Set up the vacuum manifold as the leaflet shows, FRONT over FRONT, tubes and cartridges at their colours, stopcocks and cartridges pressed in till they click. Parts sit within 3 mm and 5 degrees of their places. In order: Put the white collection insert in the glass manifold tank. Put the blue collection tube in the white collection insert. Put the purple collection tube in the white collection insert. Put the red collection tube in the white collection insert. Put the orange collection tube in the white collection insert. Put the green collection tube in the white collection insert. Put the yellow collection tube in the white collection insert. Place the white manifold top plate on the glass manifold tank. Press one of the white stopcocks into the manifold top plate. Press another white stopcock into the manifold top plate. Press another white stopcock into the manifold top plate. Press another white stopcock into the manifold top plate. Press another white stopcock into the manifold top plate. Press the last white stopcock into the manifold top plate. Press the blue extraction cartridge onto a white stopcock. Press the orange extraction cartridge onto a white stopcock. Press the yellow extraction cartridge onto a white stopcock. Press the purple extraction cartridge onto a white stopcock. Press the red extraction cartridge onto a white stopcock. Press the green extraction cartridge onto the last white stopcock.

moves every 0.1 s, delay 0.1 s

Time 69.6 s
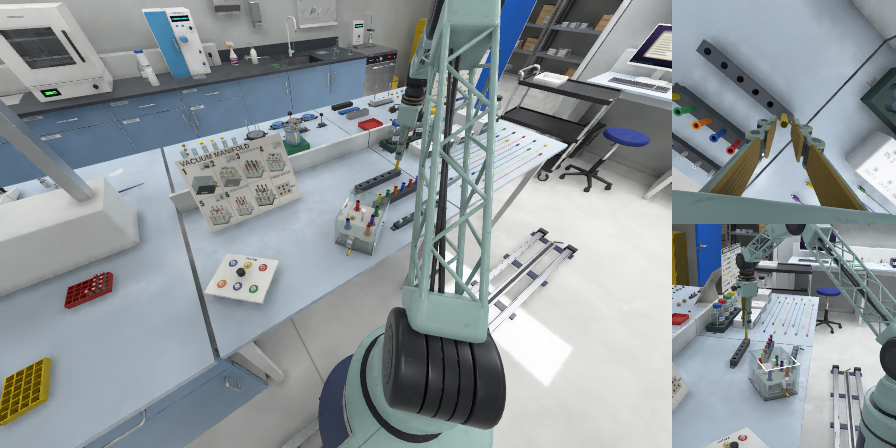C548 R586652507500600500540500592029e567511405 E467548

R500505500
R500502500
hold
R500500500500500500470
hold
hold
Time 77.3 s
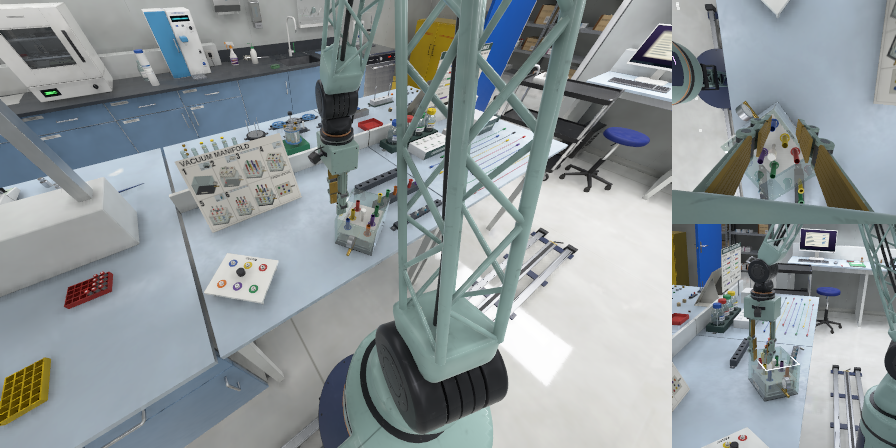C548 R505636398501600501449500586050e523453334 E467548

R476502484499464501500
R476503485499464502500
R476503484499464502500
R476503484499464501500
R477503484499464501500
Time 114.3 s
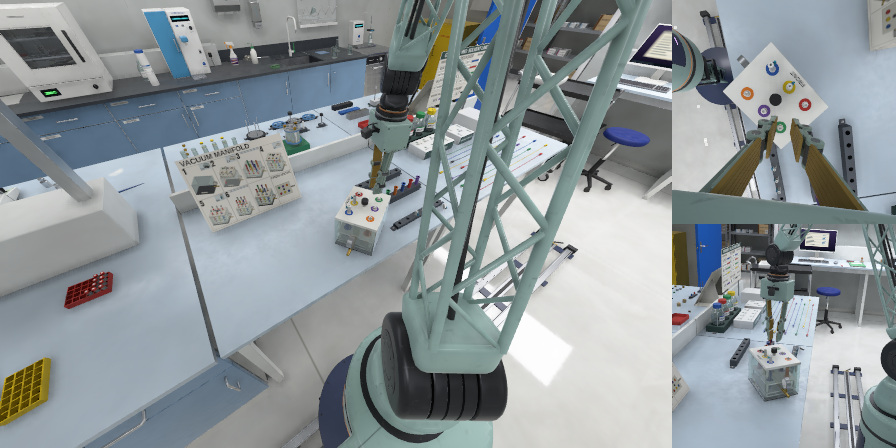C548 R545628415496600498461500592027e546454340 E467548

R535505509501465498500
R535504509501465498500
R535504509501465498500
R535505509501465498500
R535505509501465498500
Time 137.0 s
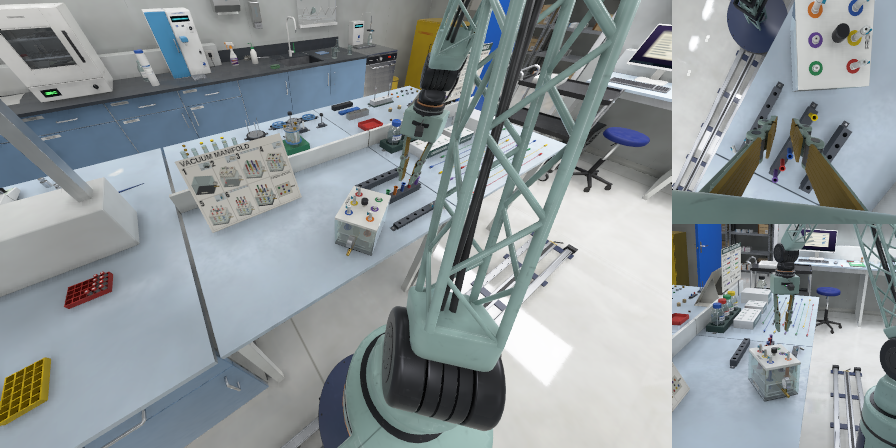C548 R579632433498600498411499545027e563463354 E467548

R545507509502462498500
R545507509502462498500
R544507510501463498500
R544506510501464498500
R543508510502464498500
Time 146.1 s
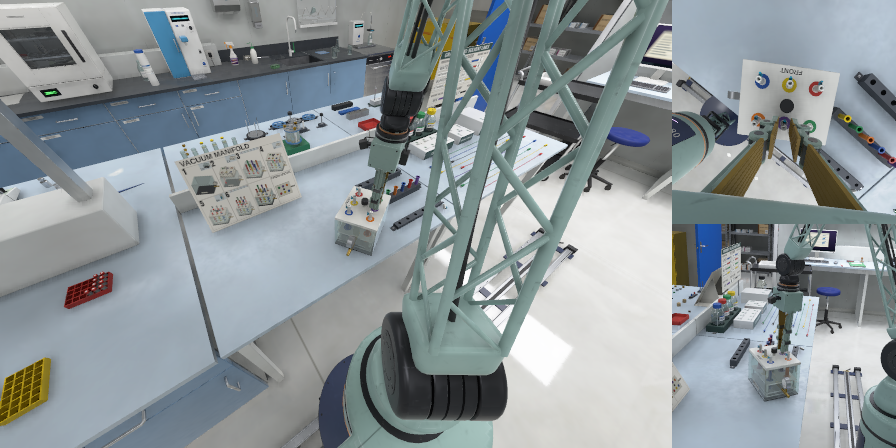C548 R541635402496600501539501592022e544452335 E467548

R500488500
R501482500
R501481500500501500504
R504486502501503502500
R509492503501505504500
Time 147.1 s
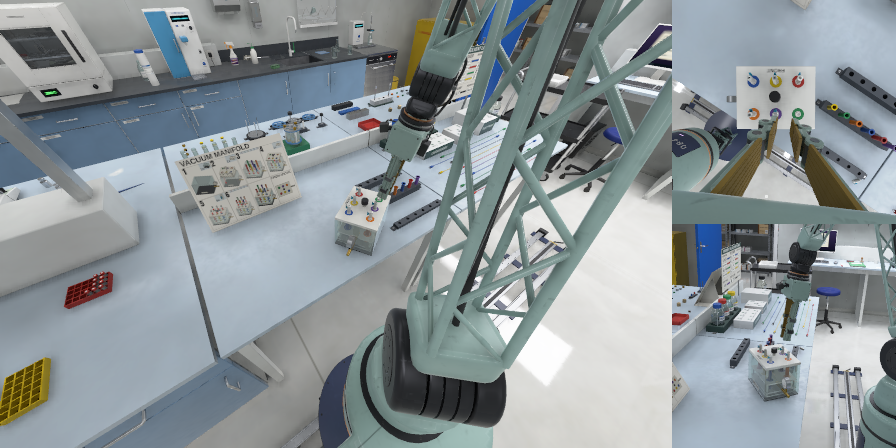C548 R552625405481598508555504583026e555449327 E467548

R533503510505515511500
R533505510505515511500
R534507510505515510500
R535508510506515510500
R535509510506515510500
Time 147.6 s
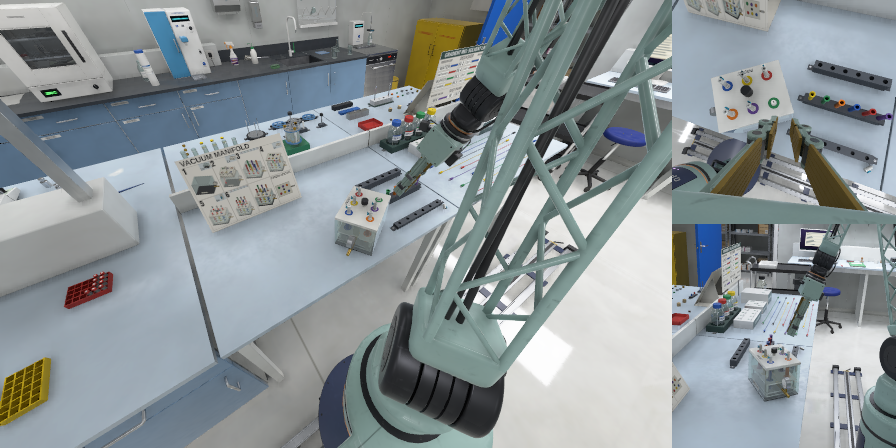C548 R569627411466591523574512566026e572453331 E467548

R535511510506515510500
R534513511507515509500
R535514511507515509500
R535515511508516509500
R534516512509516508500
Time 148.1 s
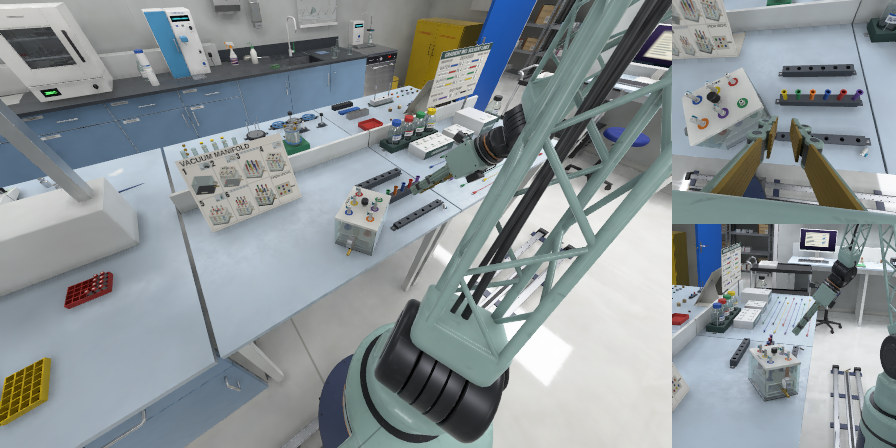C548 R585632415458582540585520549026e588459336 E467548

R534517511509516508500
R534518510509516507500
R533520511510516506500
R532521511511516505500
R532523511511517504500
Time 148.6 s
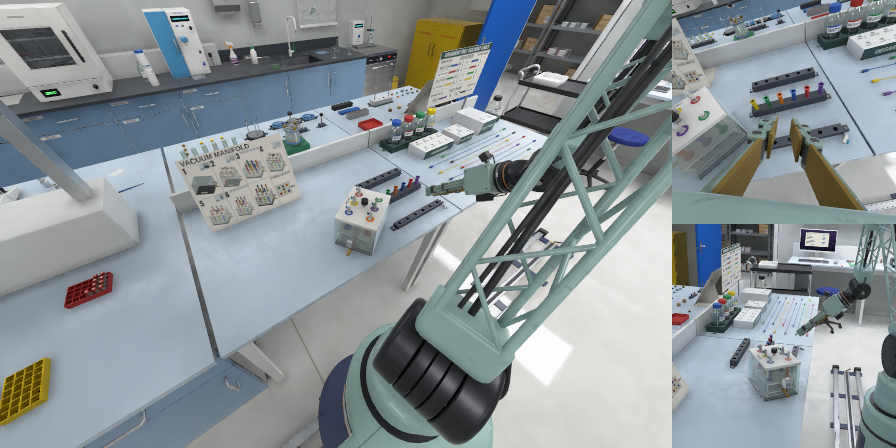C548 R604642422462566564593528526026e615475344 E467548

R533526511512518502500
R532528512512519499500
R531531512512519496500
R529532512511519492500
R525533511509518488500
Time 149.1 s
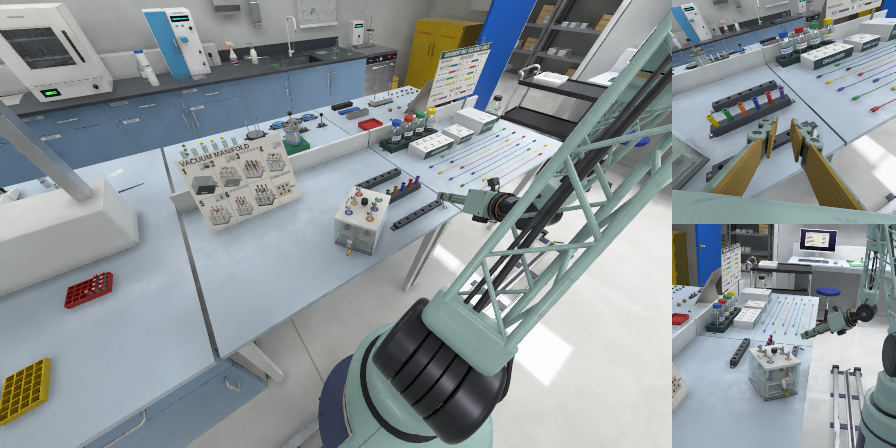C548 R621656428484552584597525503026e634497357 E467548

R519530510508516486500
R514526508506513485500
R511522506504510486500
R505515504503508489500
R502510503502505493500
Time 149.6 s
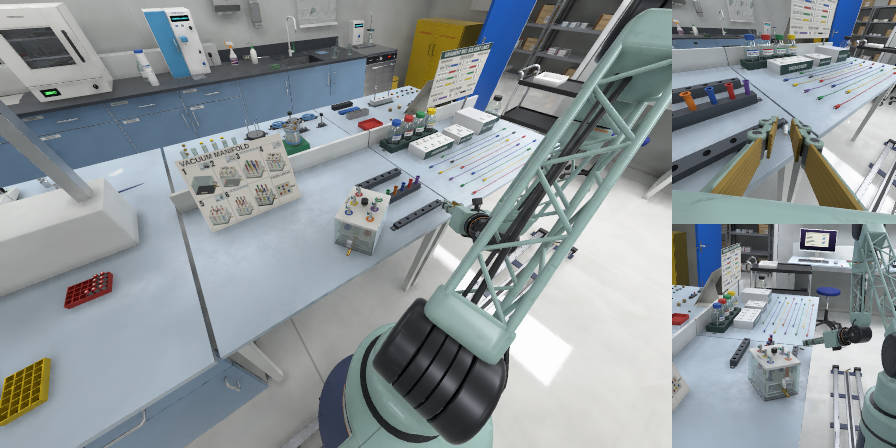C548 R631669431513543589599504484026e637520377 E467548

hold
R498501502501502499500
hold
hold
R500499500500500500500
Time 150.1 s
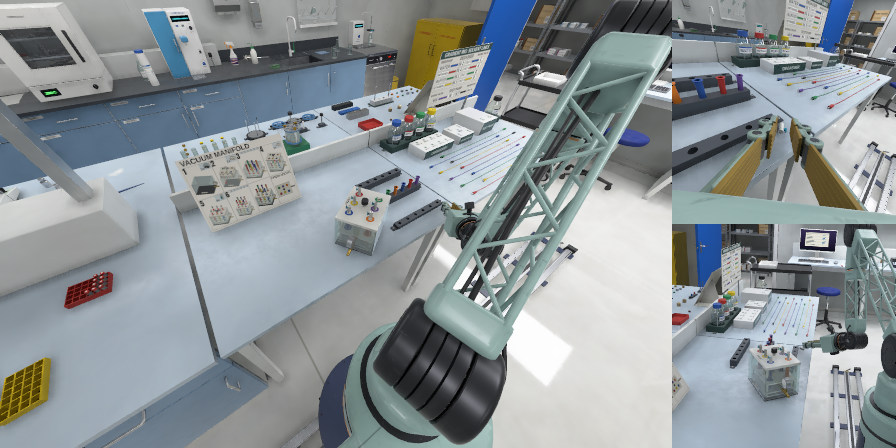C548 R631671432518541589598500480026e636523381 E467548

hold
hold
hold
R500503503
R501507506
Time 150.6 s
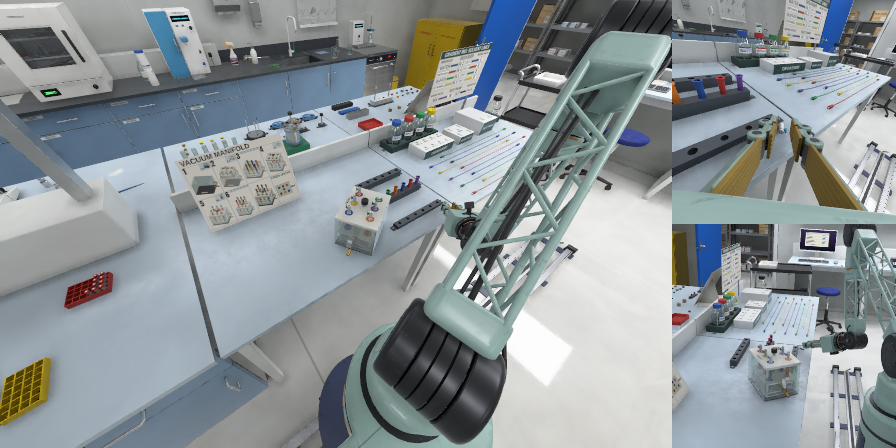C548 R631671432518541589598500480026e636523381 E467548

R502511510
R503511512
R502509512
R502506510
R501503505
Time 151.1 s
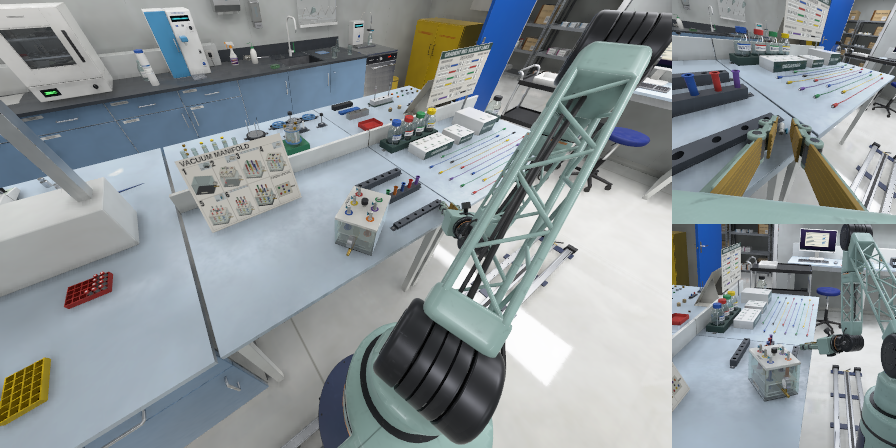C548 R632676438518540590598500480026e635528384 E467548

hold
hold
R500500500500500500474
hold
hold
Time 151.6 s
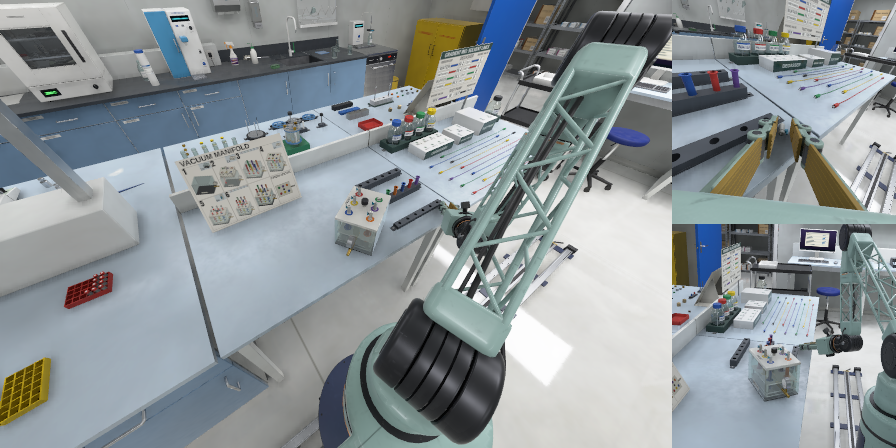C548 R632677438518541590598500480025e635528385 E467548

hold
hold
hold
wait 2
R500493500
R500487500
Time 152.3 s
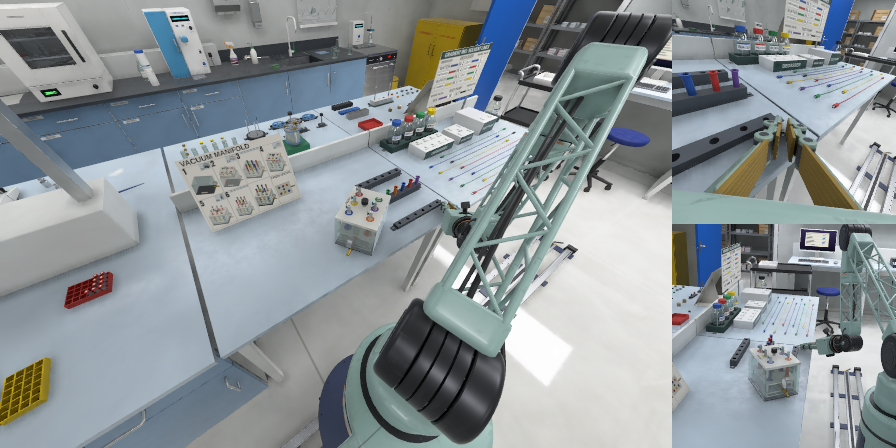C548 R632676438518540590598500480010e634527384 E467548

R500485500499499499500
R500487500499497498500
R500490500498493495500
R500492500497490493500
R500493501497486490500
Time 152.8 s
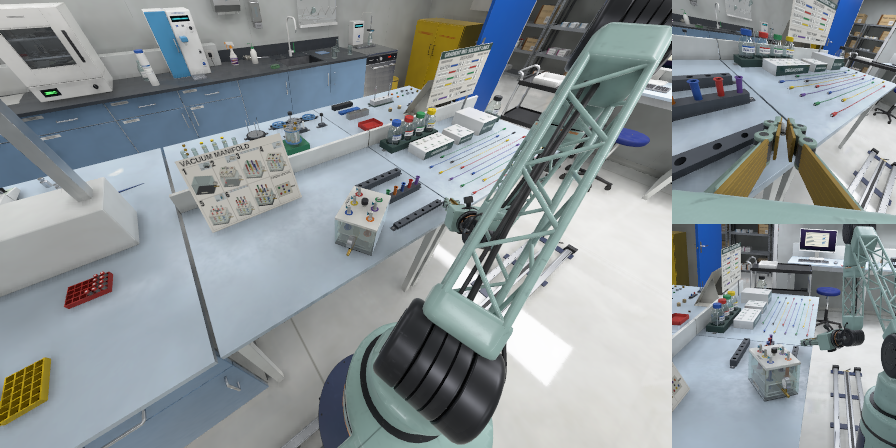C548 R632670438514542590599493488010e634518379 E467548

R499493501497484488500
R499492500497482487500
R499492501497482487500
R500493500497483487500
R499494501497483486500
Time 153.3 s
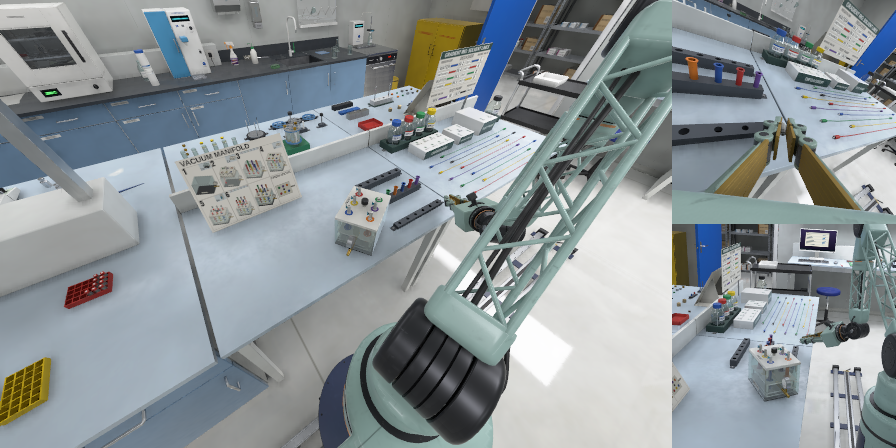C548 R631666439499544590594470516010e638511369 E467548

R499495501498483486500
R499495501498484486500
R499496502499484486500
R498495501499484485500
R499496501499484485500
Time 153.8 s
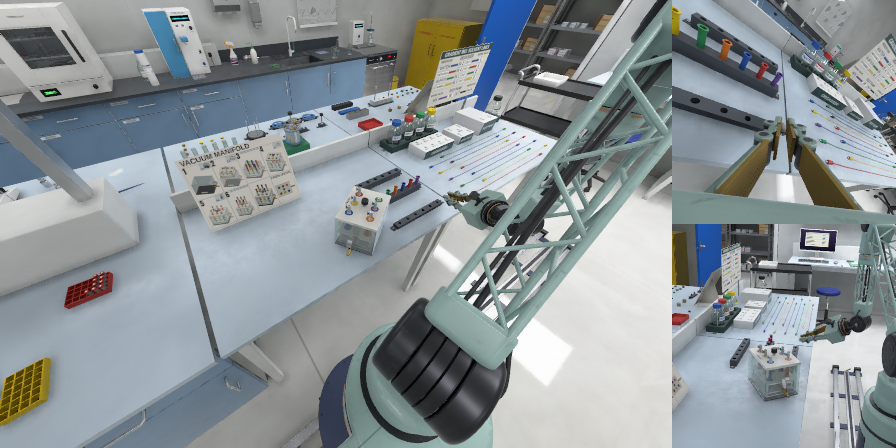C548 R631664440486548586574447542010e638505362 E467548

R499496501499484486500
R499496502500484486500
R499497501500484485500
R498498502500484484500
R498498502500484485500
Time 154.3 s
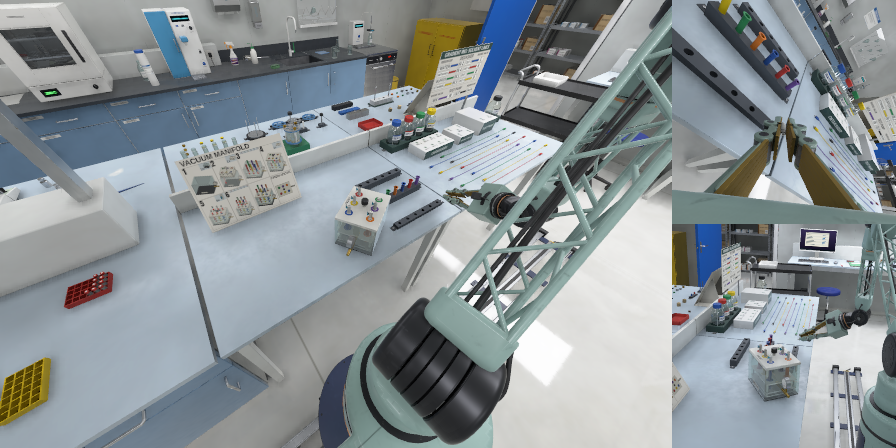C548 R630662440476554581543431559010e637500359 E467548

R499497502500484485500
R499497501500484485500
R499497502501484484500
R498499502501483484500
R498500502501483485500
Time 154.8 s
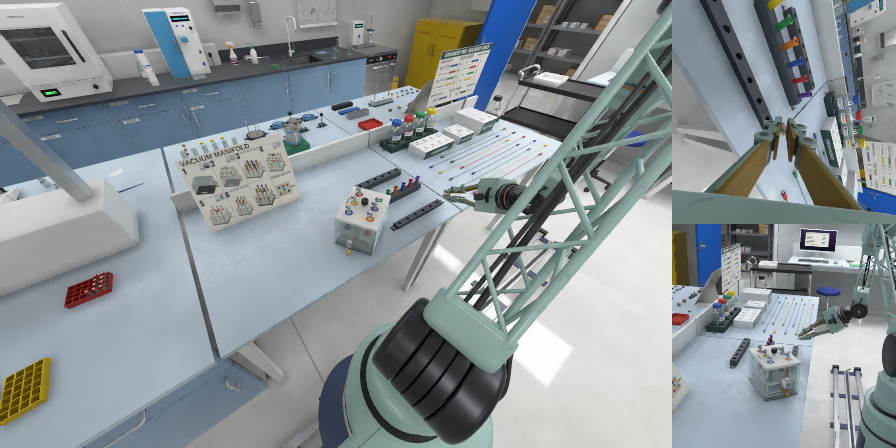C548 R630661441469560574504424564010e633496357 E467548

R498499501501483485500
R499499502501483484500
R499499502501482484500
R499500502501482484500
R499500502501482484500
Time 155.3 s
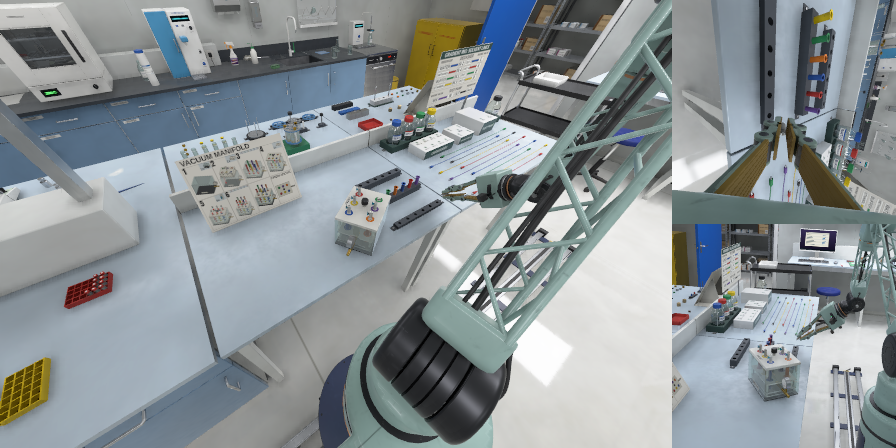C548 R629661442464568564463426557010e629493358 E467548

R499500501502482484500
R499500501502481484500
R499500501502480485500
R498501502501480485500
R499501502502480484500
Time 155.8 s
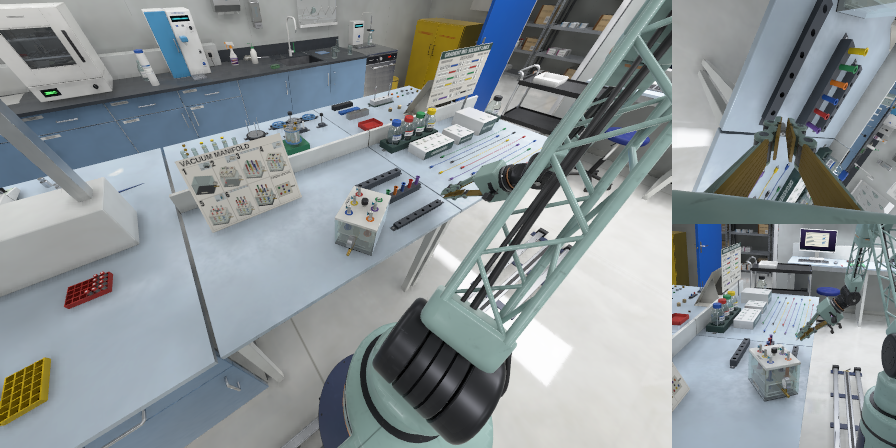C548 R628661443463575555428440535010e624491359 E467548

R499502502502479484500
R500502501502478484500
R499503501502478485500
R498503501502478485500
R499503502503477485500
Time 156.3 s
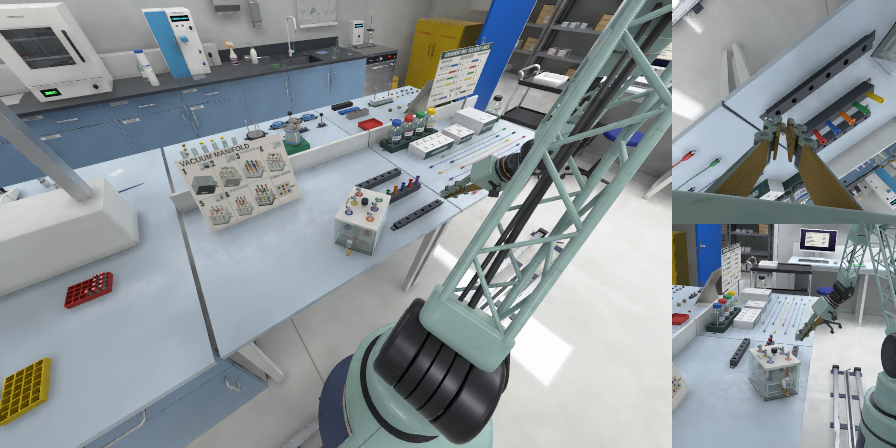C548 R628662443465583545408462499010e619489362 E467548

R499504501502476485500
R499504500502475485500
R499504501502475486500
R500505501502476487500
R500505500502480490500
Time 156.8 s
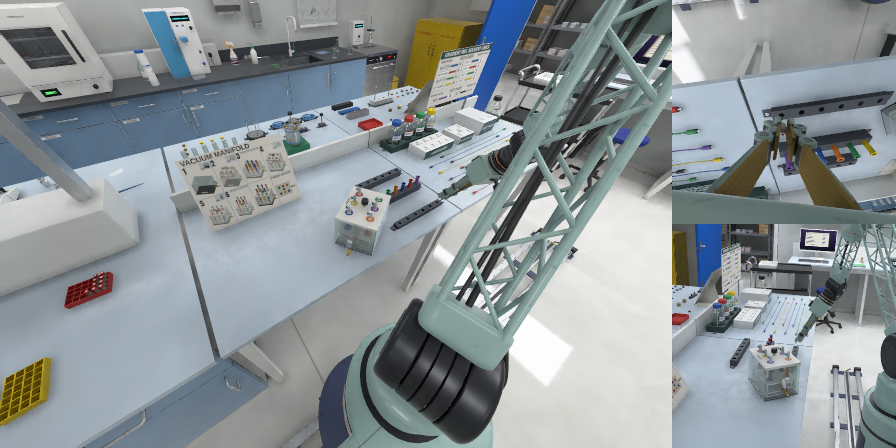C548 R628664444469589534411486457010e615489365 E467548

R500504500502486492500
R500505500501492495500
R500507500500496498500
R500506500
hold
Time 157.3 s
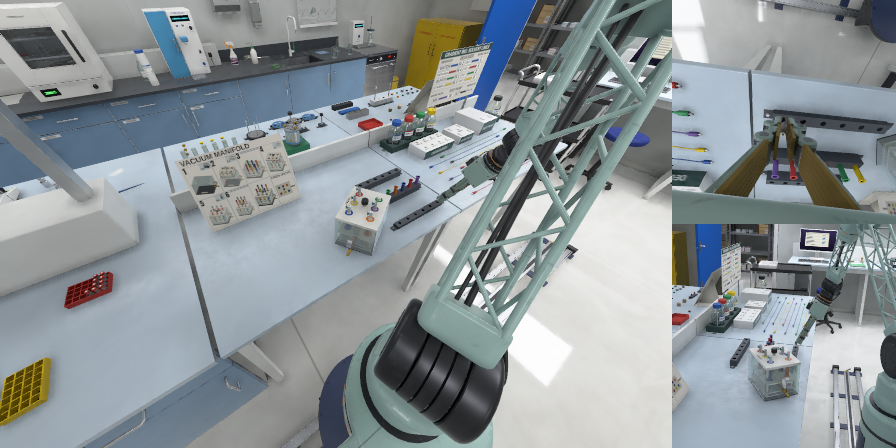C548 R627667444471591531418493443010e614491367 E467548

hold
hold
hold
R501503500
R502506500
R501509500
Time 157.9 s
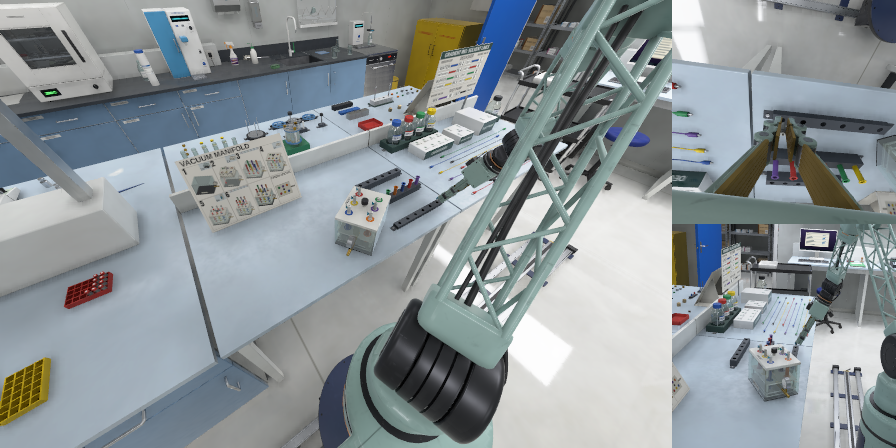C548 R628668444471591531418493444010e615491368 E467548

R500509500
R500508499
R500507499
R500505500
hold
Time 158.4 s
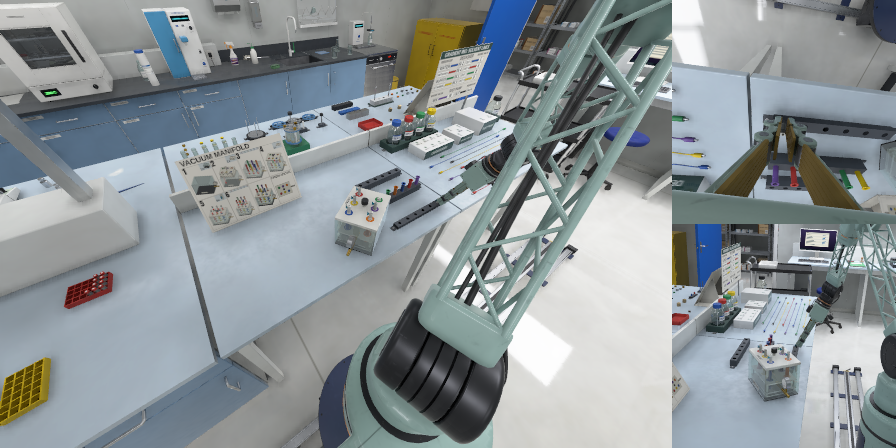C548 R628671444471590532418493444010e616493369 E467548

hold
R500502500
R500500500
hold
R499502501
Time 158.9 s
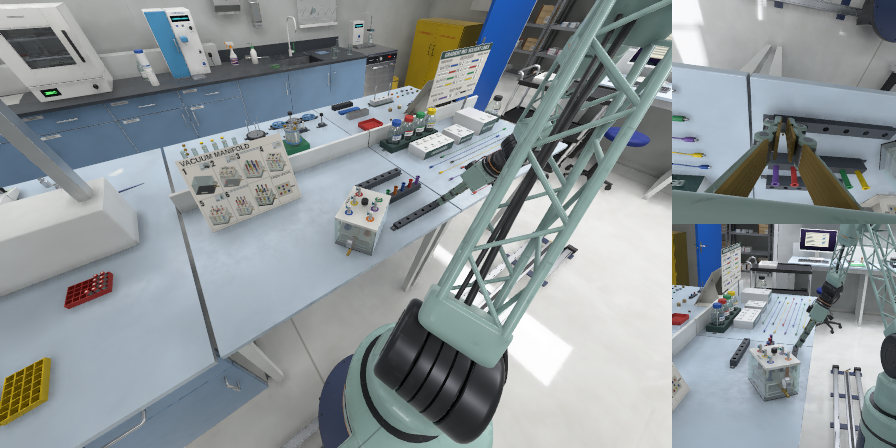C548 R628671444471590531418493444010e616493369 E467548

R499504501
R500506501
hold
hold
hold
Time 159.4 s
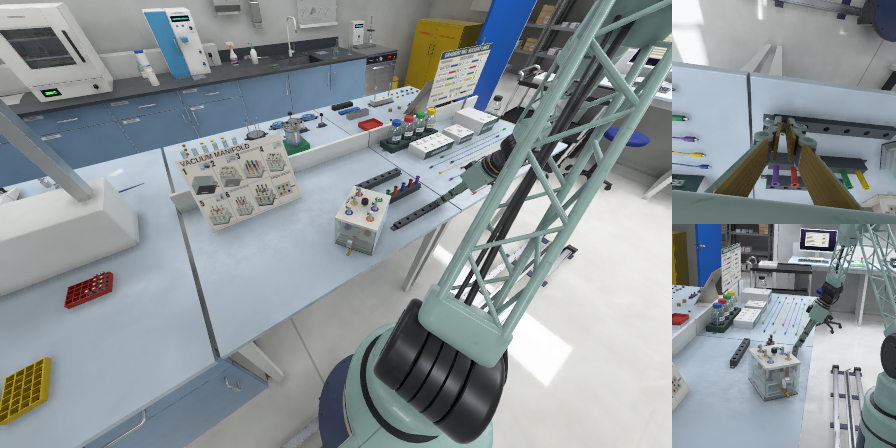C548 R628671444471590532418493444010e616494369 E467548

R500503500
R500501500
R500499500
R500497499
hold
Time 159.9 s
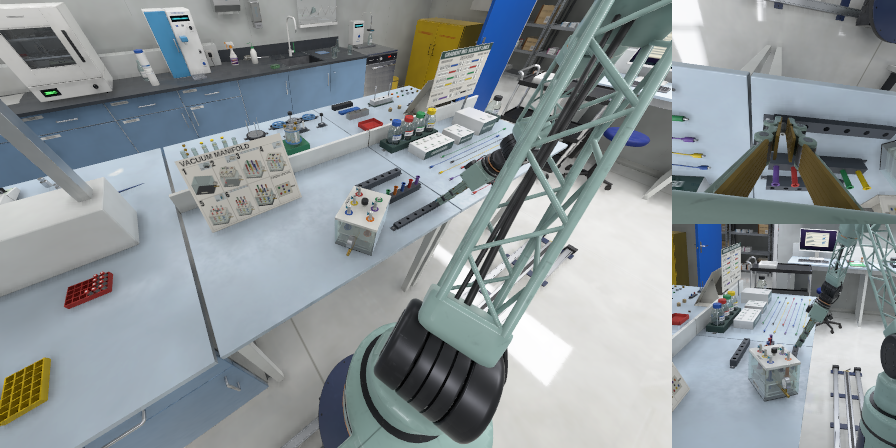C548 R628671444471591531418493444010e616493369 E467548

hold
R500500501501500500500
hold
R499500500502501499500
R499500500502501499500
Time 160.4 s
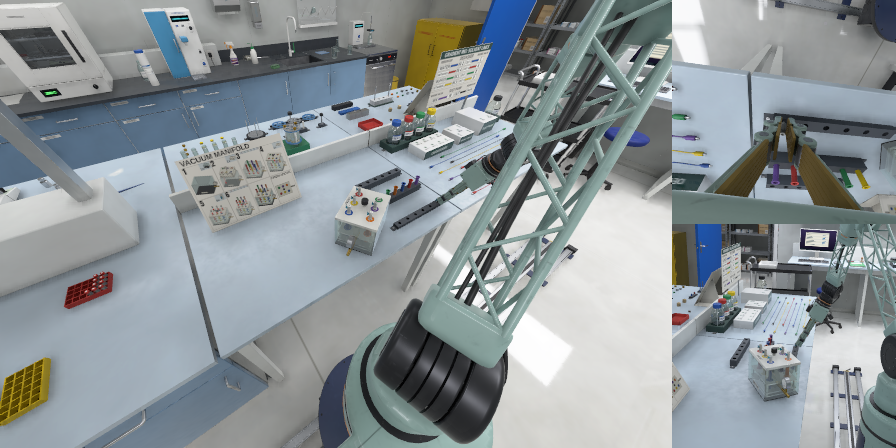C548 R628671444472590532417494444010e615493369 E467548

R499500500503500499500
R500500500502500500500
hold
hold
hold
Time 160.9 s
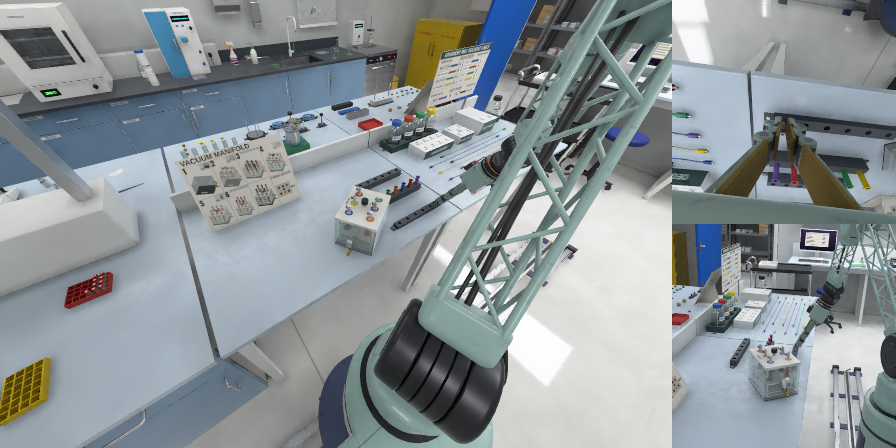C548 R628671444472590535417496444010e616492368 E467548

hold
hold
R499500501497500499500
R499500501494499498500
R499500502493499497500
R499500502494500496500
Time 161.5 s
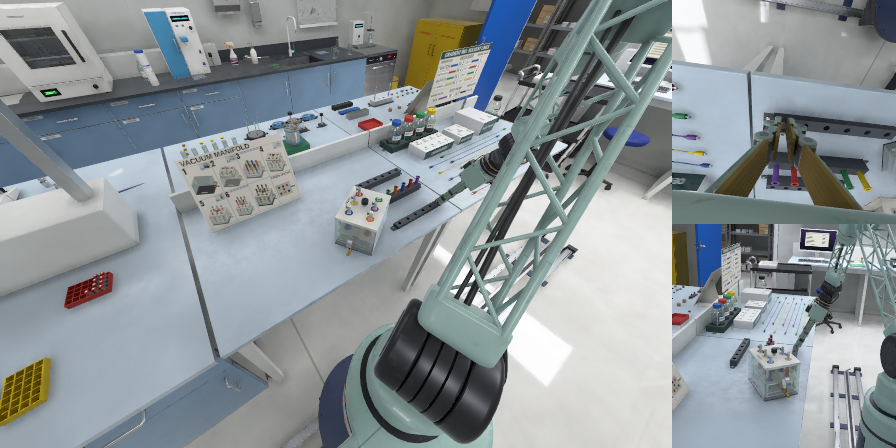C548 R627671444474592529418494444010e613492370 E467548

R499500502496500497500
R500501500
hold
R500501500
R499501501
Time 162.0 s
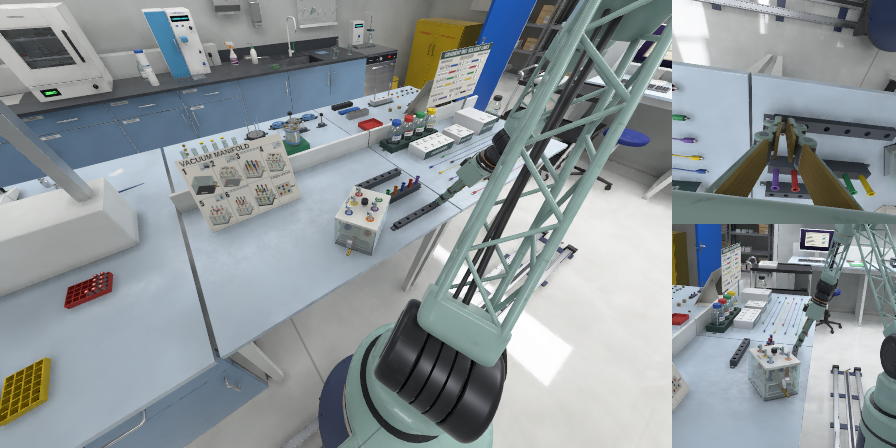C548 R627671445476594526417495444010e611492371 E467548

hold
R499500501
hold
R500501500
R501501500501500500500
R501502499502500501500
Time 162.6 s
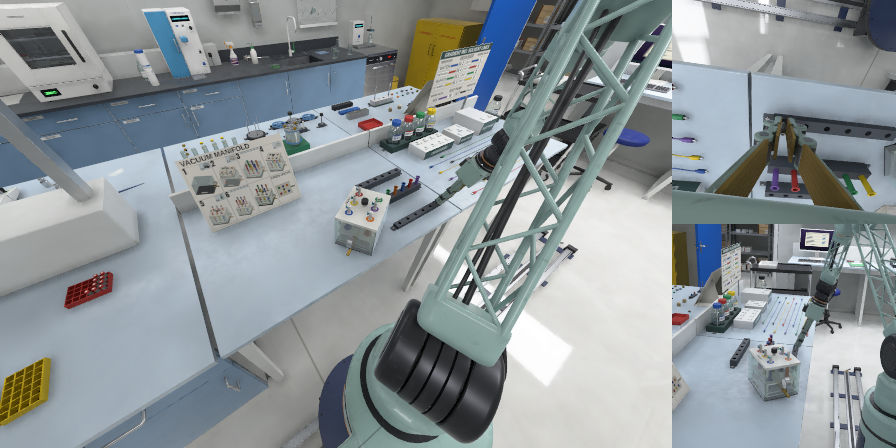C548 R627671445476594526417495444010e611492371 E467548

R501502499503501502500
R501502499503500503500
R501501499503500503500
hold
hold
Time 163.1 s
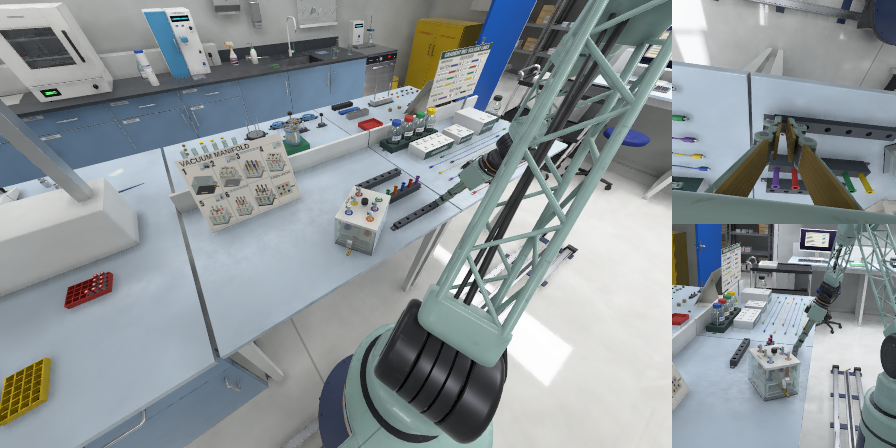C548 R627672445473591531417494444010e615493370 E467548

hold
hold
R500500500500500500512
hold
hold
hold
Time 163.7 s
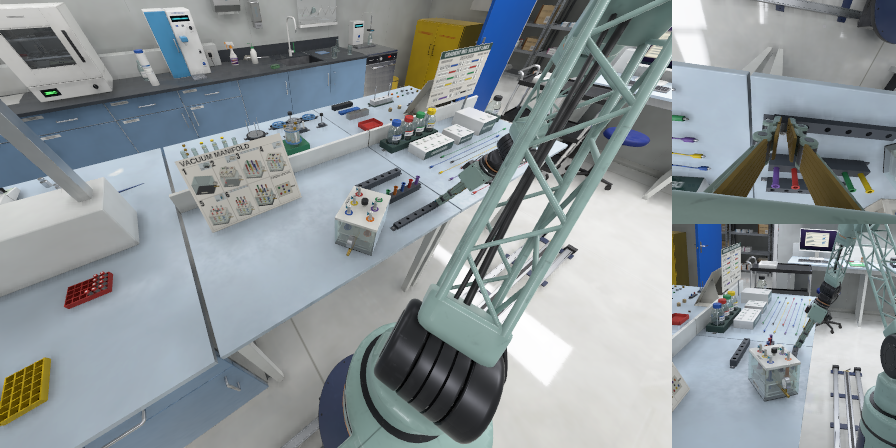C548 R627672445473591531417494444022e615493370 E467548

R500499500500500500506
R501495498
R503490496500501500500
R503487496499505499500
R502487498499510499500
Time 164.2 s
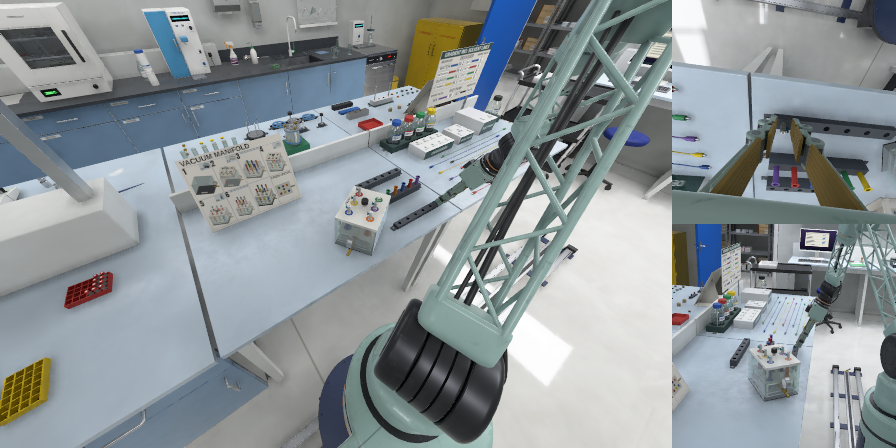C548 R628669444474591531417495445028e614490368 E467548

R500489500497518498500
R500491501496525497500
R498492503495527497500
R498494502495525498500
R499495502495523498500
